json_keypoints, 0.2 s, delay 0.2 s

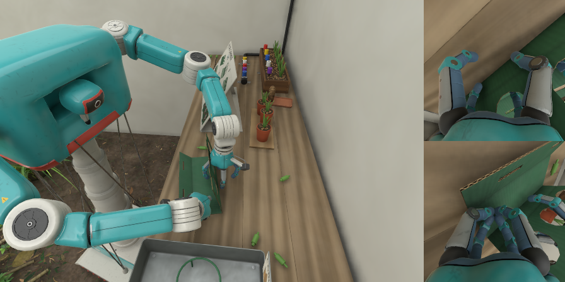R 515 -23 17, -14 63 -76, 57 68 45, 4, tips 0 -9 123, 9 0 123, 0 9 123, -9 0 123. L 528 102 29, -4 -3 -100, 48 -88 1, 75, tips 0 44 123, 44 0 123, 0 -44 123, -46 0 123. Camera 728 -400 656, -32 69 -65, 91 41 -1
{"right": {"points": [532.6, -98.6, 108.7, 508.2, -31.3, 11.6, 522.3, -14.6, 22.7], "thumb": [0.0, -8.7, 122.9], "index": [9.3, 0.0, 123.1], "middle": [0.0, 9.2, 122.7], "ring": [-9.4, 0.0, 123.2]}, "left": {"points": [533.8, 106.3, 148.8, 551.3, 60.9, 29.3, 505.6, 144.0, 28.7], "thumb": [0.0, 44.3, 123.1], "index": [43.7, 0.0, 123.2], "middle": [0.0, -43.9, 123.4], "ring": [-46.2, 0.0, 123.4]}}

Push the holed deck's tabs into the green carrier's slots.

{"right": {"points": [532.0, -99.0, 99.9, 505.1, -35.6, 0.3, 524.2, -12.9, 15.1], "thumb": [0.0, -17.5, 126.7], "index": [9.6, 0.0, 123.7], "middle": [0.0, 9.3, 123.6], "ring": [-19.3, 0.0, 126.4]}, "left": {"points": [529.0, 103.5, 145.9, 554.3, 62.0, 26.4, 508.0, 144.8, 25.5], "thumb": [0.0, 44.3, 123.2], "index": [44.0, 0.0, 123.2], "middle": [0.0, -44.2, 123.5], "ring": [-44.0, 0.0, 123.5]}}
